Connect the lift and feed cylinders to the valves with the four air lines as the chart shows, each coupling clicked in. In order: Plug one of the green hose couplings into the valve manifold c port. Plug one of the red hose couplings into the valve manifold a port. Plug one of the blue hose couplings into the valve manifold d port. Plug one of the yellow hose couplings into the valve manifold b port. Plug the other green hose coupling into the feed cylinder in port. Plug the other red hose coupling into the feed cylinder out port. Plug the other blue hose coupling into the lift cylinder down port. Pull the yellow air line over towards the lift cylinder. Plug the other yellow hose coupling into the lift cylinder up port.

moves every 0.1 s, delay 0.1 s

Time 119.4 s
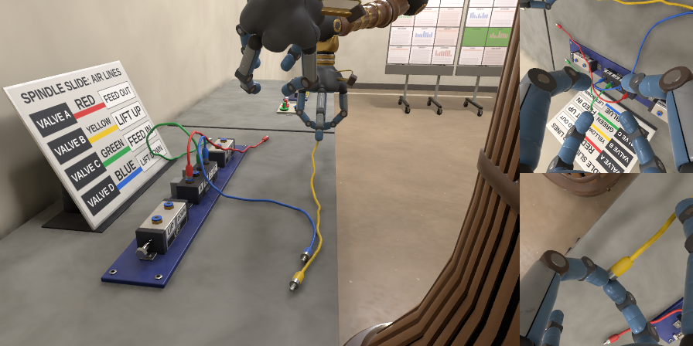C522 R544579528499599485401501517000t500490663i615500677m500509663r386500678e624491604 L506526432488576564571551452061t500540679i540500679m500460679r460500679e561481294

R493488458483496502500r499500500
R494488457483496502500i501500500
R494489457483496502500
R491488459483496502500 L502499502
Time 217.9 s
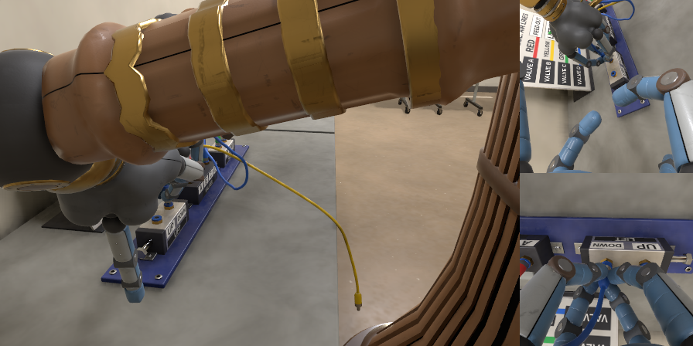C522 R456581424488599508419495441005t500489675i507507675m489513677r485492679e517490508 L462550368492549587600502507028t500524662i637500665m500477663r357500660e566482293

Rt500489499i508500501
Rt500488498i508500500m499508500r492502500
Rt500484501i508499500m502508500r492502500
Rt500480504i508496500m506508500r492504500
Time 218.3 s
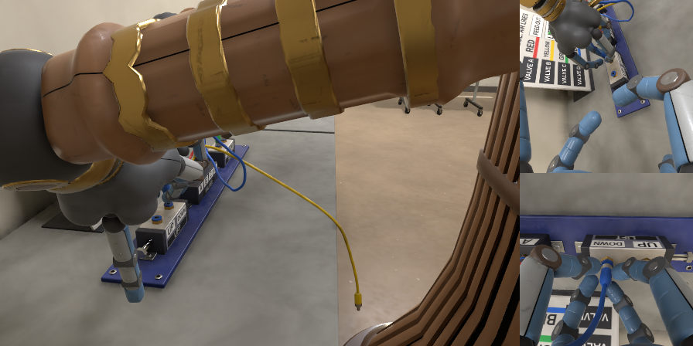C522 R456580425488599507419495441027t500475672i517507675m489521677r478493678e517489508 L462550368493549587600502507028t500524662i637500665m500477663r357500660e566482293

Rt500485506i508494500m508508500r492505500
R502499501t500491504i510495501m507508499r492505499
Ri512497502m505510500r491503499
Ri513498503m503512502r489502501
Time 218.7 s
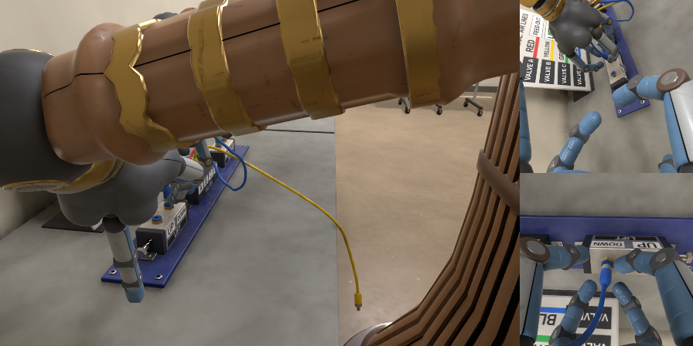C522 R456580425488599507419495441054t500456678i527502675m498530676r469499677e517489508 L462550368493549587600502507028t500524662i637500665m500477663r357500660e566482293

Ri514499503m501513503r488501502
Ri512499502
hold
R501496501m500502500r498500500
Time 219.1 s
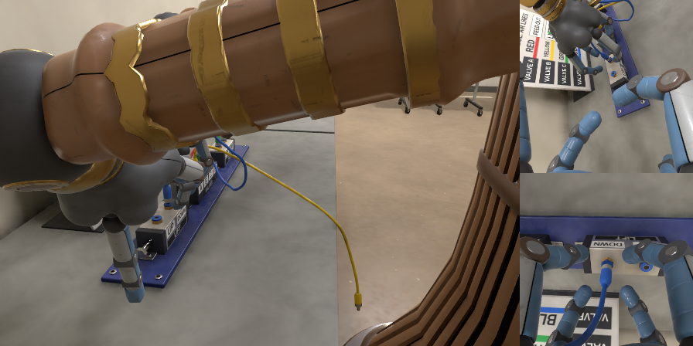C522 R456580425488599507419495441068t500456679i543500678m499544679r457500679e517489508 L462550368493549587600502507028t500524662i637500665m500477663r357500660e566482293

R501490501
R501480501
R501471500
R501461501e491482504
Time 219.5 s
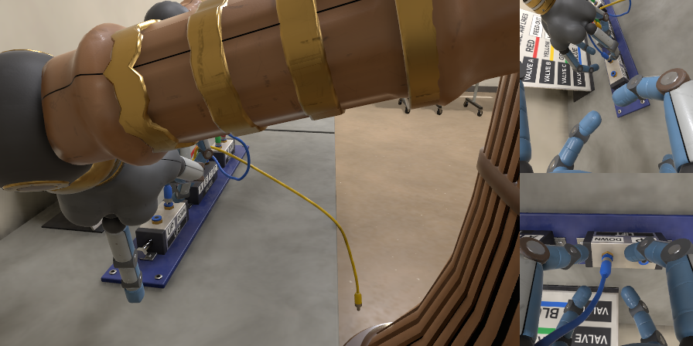C522 R456573424488599507419495441069t500456679i545500679m499545679r456500679e515487510 L462550368493549587600502507028t500524662i637500665m500477663r357500660e566482293

R501454501e489478504
R501450501e490479503
R501449501e490479501
R500447501e490477500
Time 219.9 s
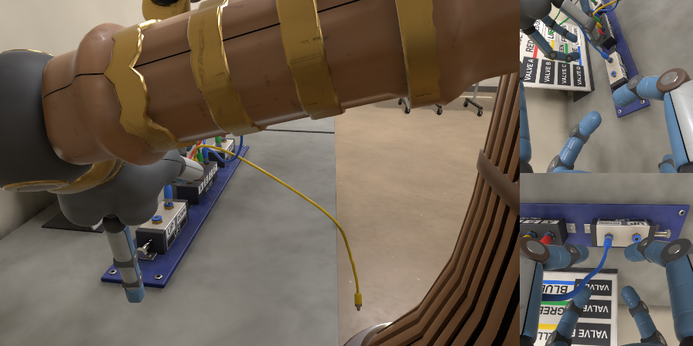C522 R456554425488599507419494441069t500456679i545500679m499545679r456500679e512481513 L462550368493549587600502507028t500524662i637500665m500477663r357500660e566482293

R501447501e491477499
R501447501e491475498
R501449501e491475497
R502454501e492477496
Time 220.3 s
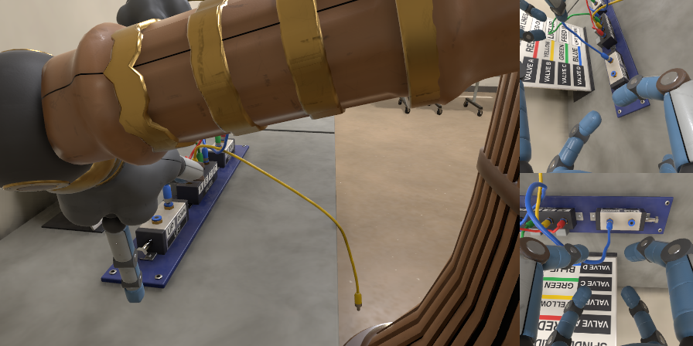C522 R456529425488599507419494441070t500456679i545500679m499545679r456500679e507468515 L462550368493549587600502507028t500524662i637500665m500477663r357500660e566482293

R502460501e494480495
R501471501e496485495
R501482500
R501492501
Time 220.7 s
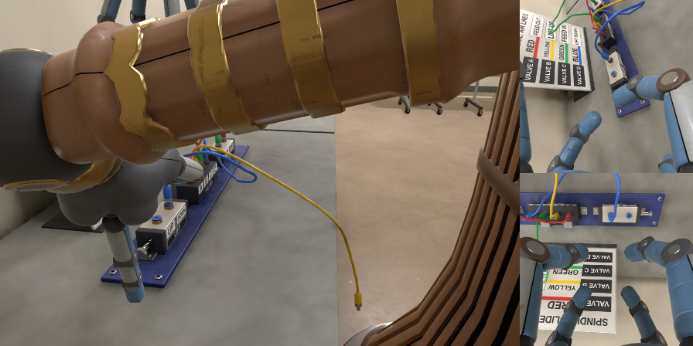C522 R456516425488599507419494441070t500456679i545500679m499545679r456500679e505462515 L462550368493549587600502507028t500524662i637500665m500477663r357500660e566482293

hold
hold
hold
hold
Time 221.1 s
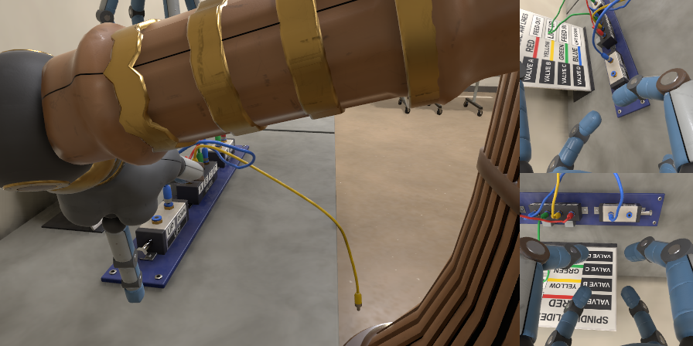C522 R456515425488599507419495441070t500456679i545500679m499545679r456500679e505461515 L462550368493549587600502507028t500524662i637500665m500477663r357500660e566482293

hold
hold
hold
hold
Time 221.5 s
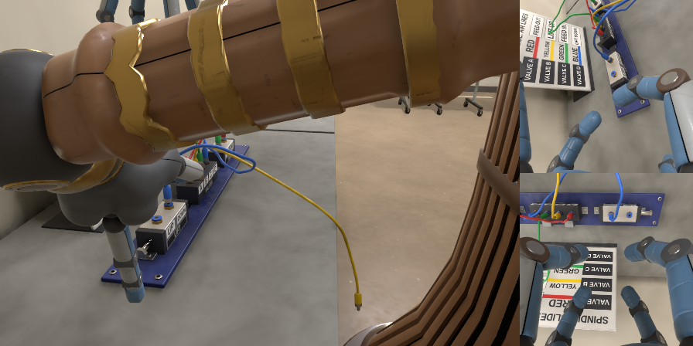C522 R456515425488599507419495441070t500456679i545500679m499545679r456500679e505461515 L462550368493549587600502507028t500524662i637500665m500477663r357500660e566482293

hold
hold
hold
hold
R503510500499500499500
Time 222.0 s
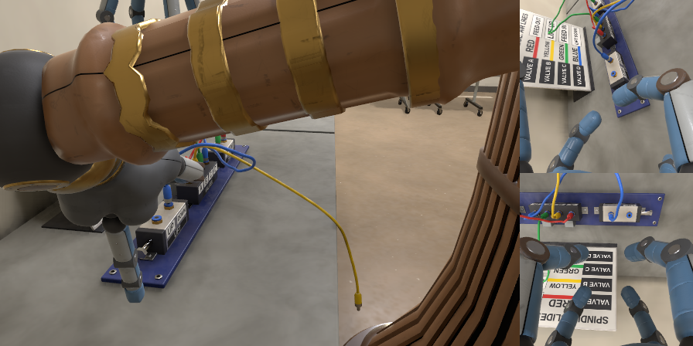C522 R456515425488599507419495441070t500456679i545500679m499545679r456500679e505461515 L462550368493549587600502507028t500524662i637500665m500477663r357500660e566482293

R503522498498500498500
R504537497498500497500
R505547496497500496500e507523494
R506553496497500496500e508524494
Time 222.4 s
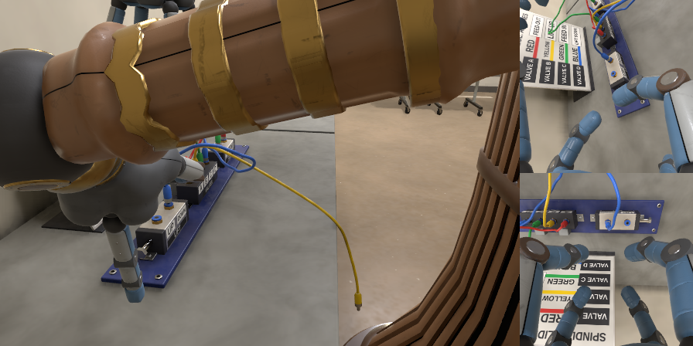C522 R457531423493600504419497441069t500456679i545500679m499545679r455500679e508470514 L462550368492549587600502507028t500524662i637500665m500477663r357500660e566482293

R505552496497500496500e509525492
R505550496497500496500e509523491
R503547498497500497500
R501541500
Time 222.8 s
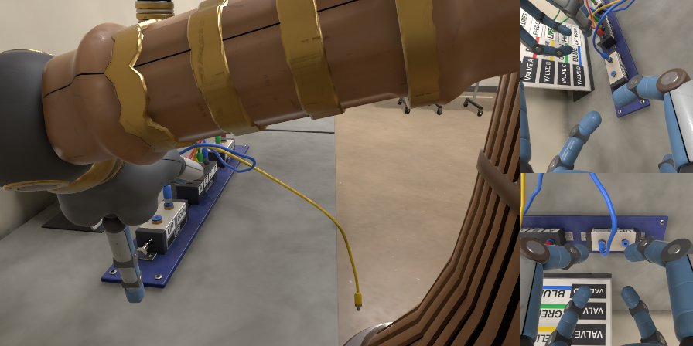C522 R459551421499600501419500442069t500456679i545500679m499545679r455500679e511478511 L462550368492549587600502507028t500524662i637500665m500477663r357500660e566482293

R499536503
R497531506
R497528507
R497524508e503506496
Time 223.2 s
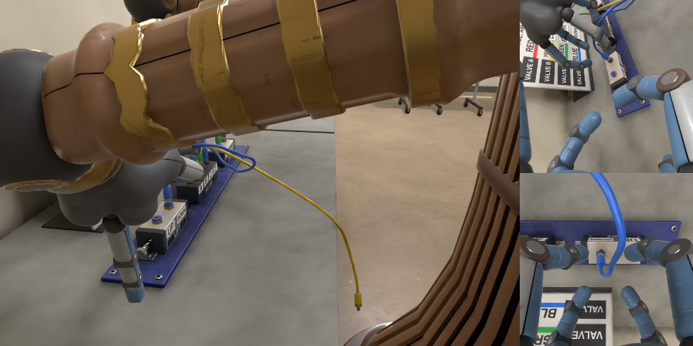C522 R457567422500600500419500442069t500456679i545500679m499545679r455500679e514485509 L462550368492549587600502507028t500524662i637500665m500477663r357500660e566482293

R499522508
R499518506
R500515503
R501511501
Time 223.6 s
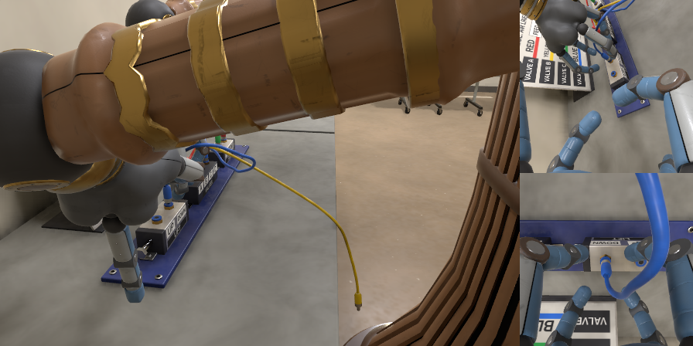C522 R456577424500600500419500442069t500456679i545500679m499545679r455500679e516488509 L462550368493549587600502507028t500524662i637500665m500477663r357500660e566482293

R502507501
R502503501
hold
hold
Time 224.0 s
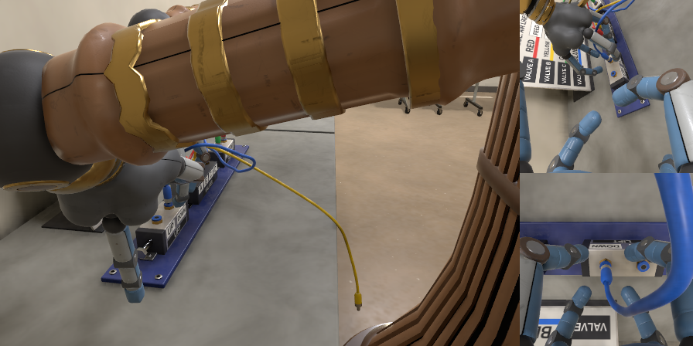C522 R456580424500600500419500442069t500456679i545500679m499545679r455500679e517490508 L462550368493549587600502507028t500524662i637500665m500477663r357500660e566482293

hold
Rt500504500i495500500m501494500r505500500
hold
Rt500504500m500494500r505500500
Rt500504500i495500500m500494500r505500500
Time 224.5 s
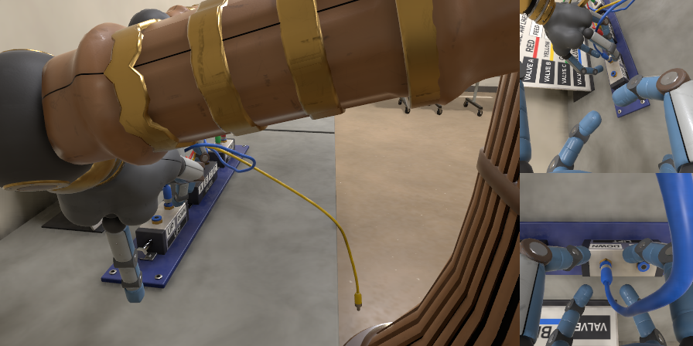C522 R456580424500600500419500442060t500460678i541500679m500539679r460500679e517490508 L462550368493549587600502507028t500524662i637500665m500477663r357500660e566482293

Rt500504500i495500500m500494500r505500500
Rt500504500m500494500r505500500
Rt500504500i495500500m500494499r506500499
Rt500504500i495500500m500494499r505500499
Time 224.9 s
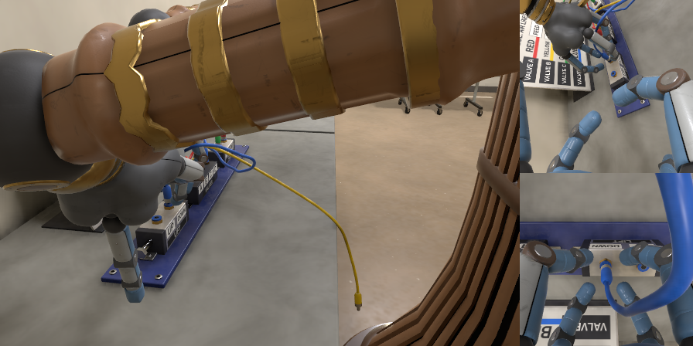C522 R456580424500600500419500442049t500464678i536500679m500533679r466500679e517490508 L462550368493549587600502507028t500524662i637500665m500477663r357500660e566482293

Rt500504500i495500500m500494500r505500500
Rt500504500i495500500r504500500
Rt500504500i495500500m500495500r504500500
Rt500504500i495500500m500495500r505500500
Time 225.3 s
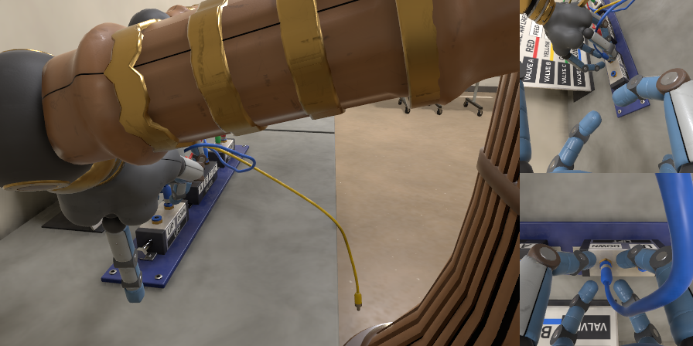C522 R456580424500600500419500442039t500469678i531500679m500528679r470500679e517490508 L462550368493549587600502507028t500524662i637500665m500477663r357500660e566482293

Rt500504500i495500500m500495500
Rt500504500i495500500m500495500r504500500
Rt500504500i495500500m500494500r505500500
Rt500504500i495500500m500494500r505500500
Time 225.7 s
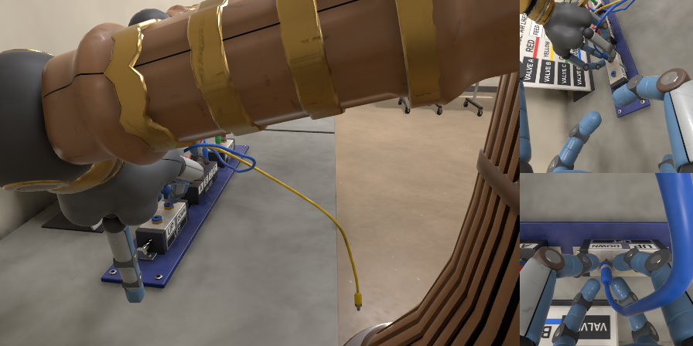C522 R456580424500600500419500442027t500475679i524500679m500521679r476500679e517490508 L462550368493549587600502507028t500524662i637500665m500477663r357500660e566482293

Rt500504500i495500500m500494500r505500500
Rt500504501i494500500m500494500r505500500
Rt500504501i494500500m500494500r505500500
Rt500505500i494500500m500498499r505500500
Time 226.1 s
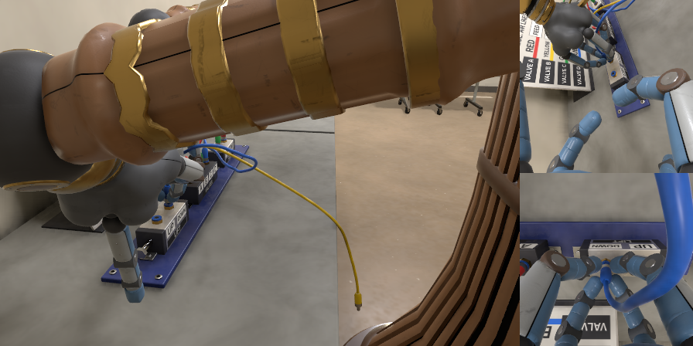C522 R456580424500600500419500442016t500479679i518500679m500515680r481500679e517490508 L462550368493549587600502507028t500524662i637500665m500477663r357500660e566482293

Rt500506500i494500500r506500500
Rt500506500i494500500r506500500
Rt500502499i496500498m500496498r503500498
Rt500512491i479500486m500478487r520500487
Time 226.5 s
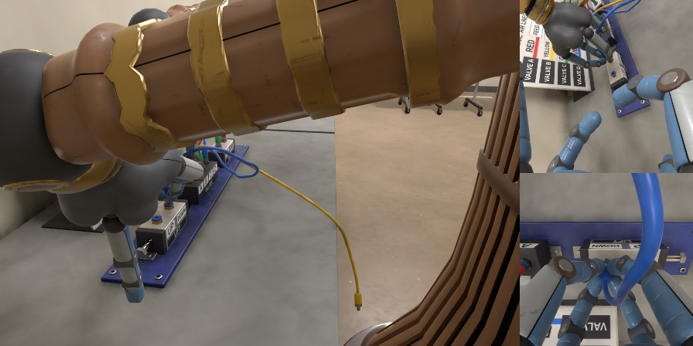C522 R456579424500600500419500442012t500484680i515500681m500515679r484500681e517490508 L462550368493549587600502507028t500524662i637500665m500477663r357500660e566482293

Rt500524482i464500471m500462473r536500472
Rt500531476i455500460m500455461r545500461
Rt500530478i457500462m501456463r544501462
hold
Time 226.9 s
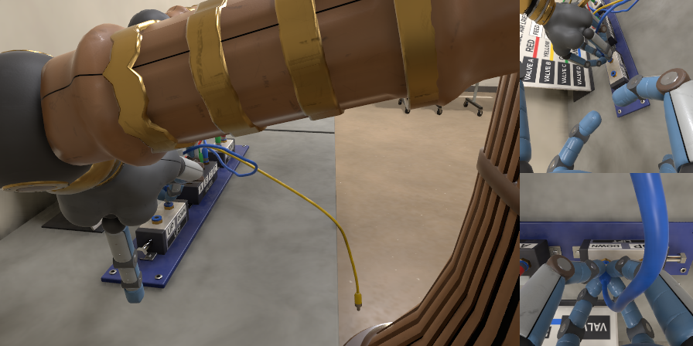C522 R456580424500600500419500442007t500485678i513500678m499512678r486499678e517490508 L462550368493549587600502507028t500524662i637500665m500477663r357500660e566482293

hold
R502502501
R502505501
R502509501
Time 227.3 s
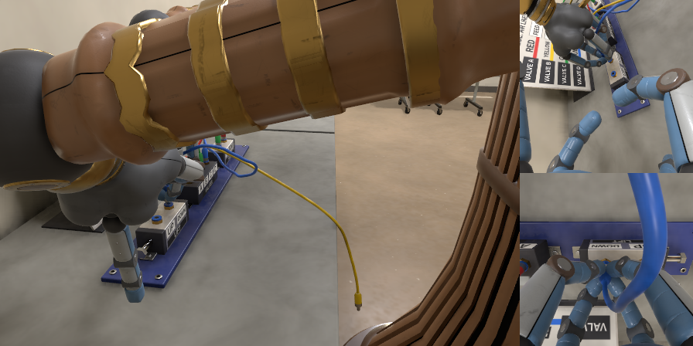C522 R456580424499600500419499442007t500485677i513500678m499512678r486499678e517490508 L462550368492549587600502507028t500524662i637500665m500477663r357500660e566482293

R502512501
hold
hold
hold
